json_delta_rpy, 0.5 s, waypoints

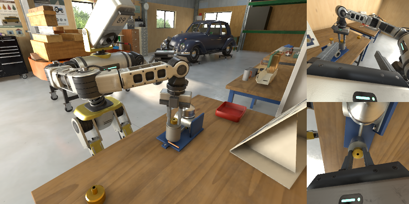R 513 5 983, 0 0 -100, 91 42 0, 29. L 272 211 1146, 44 -88 -19, -90 -44 -4, 110. Base. Camera 808 -442 1317, -60 67 -43, 74 67 0

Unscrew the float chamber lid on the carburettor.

{"right": {"position": {"x": -1.0, "y": 0.6, "z": 1.9}, "rotation": {"roll": 0.0, "pitch": 0.0, "yaw": 69.0}, "grip": 0.00}, "left": {"position": {"x": -0.4, "y": 0.0, "z": 0.0}}}
